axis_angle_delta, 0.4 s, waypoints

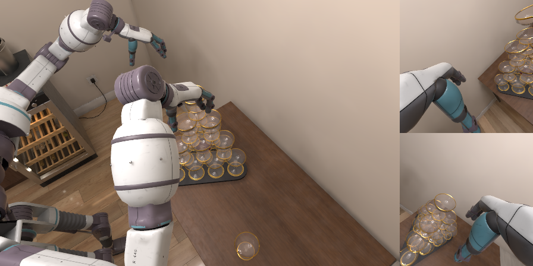R 695 -15 498, 0 -1 -100, 93 37 -1, 99, tips 21 0 155, 29 119 157, 6 121 155. L 620 445 406, 0 0 -100, -100 0 0, 119, tips 21 13 152, 30 -130 154, 6 -130 154. Camera 645 -530 1123, 8 58 -81, 95 -29 -11

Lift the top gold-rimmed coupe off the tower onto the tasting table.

right position: 4.2 12.8 0.3; rotation: 0.01 -0.02 1.00 14.2; gripper: 11.0; thumb: 0.0 -0.7 -0.2; index: 0.0 0.5 -0.2; middle: 0.0 0.3 0.0
left position: 0.0 0.0 0.0; rotation: -0.78 -0.63 -0.06 0.2
